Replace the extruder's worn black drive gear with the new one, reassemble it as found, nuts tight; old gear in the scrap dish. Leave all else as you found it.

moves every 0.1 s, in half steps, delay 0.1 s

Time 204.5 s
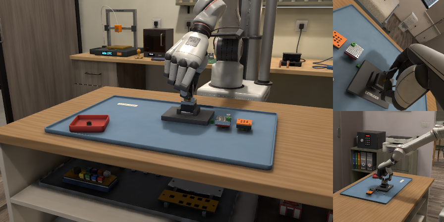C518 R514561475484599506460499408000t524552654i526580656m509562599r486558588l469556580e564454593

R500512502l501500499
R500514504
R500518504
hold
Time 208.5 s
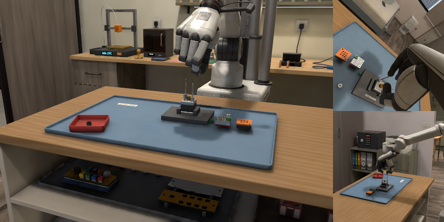C518 R525544476488599504462500407010t524544655i525588657m509562605r486557594l470555585e568452602

R579544506499494490500
R559568504499494490500
R539584504499496488500
R521588504497496488500
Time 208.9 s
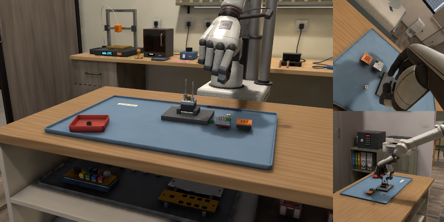C518 R543552476494600503466501406010t524544655i525588657m509562605r486557594l470555585e570451603

R508582503497496490500
R502566504
R500544502498498496500
R498520502
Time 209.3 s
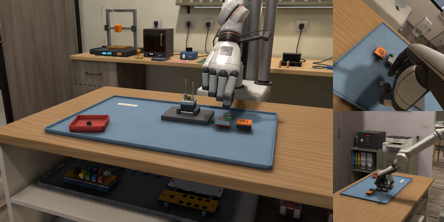C518 R546570477500600502469502405010t524544655i525589657m509562605r486557594l470555585e568453597

R498506502
hold
hold
R498510504
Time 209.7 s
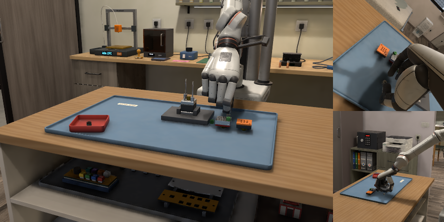C518 R546573476501600501469502405010t524544655i525588657m509562605r486557594l470555585e568453595

R498522504
R498522504
R500514502
R500510502
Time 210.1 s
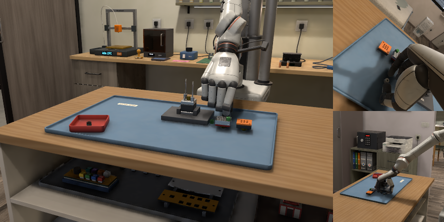C518 R546577477501600501469502405010t524544655i525588657m509562605r486557594l470555585e568454593

R500508502
hold
Ri500501500
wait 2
Rt500503500i500498501
Rt500505500i500496501
